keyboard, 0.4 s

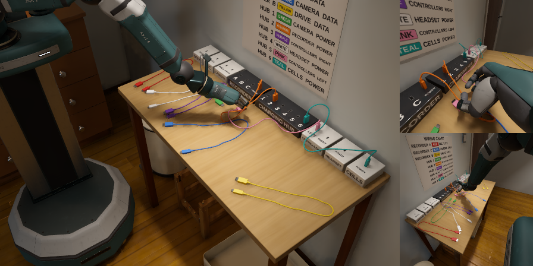R 96 842 1051, 48 75 46, 71 -2 -71, 5, tips 18 32 106, 18 61 108, 7 43 74. Base. Camera 897, -3 68 73, 100 5 0

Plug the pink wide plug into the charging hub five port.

> d8 f37 w17 i5 e2 l3 x2 thumb 0 1 -1 index 1 0 0 middle -1 0 0
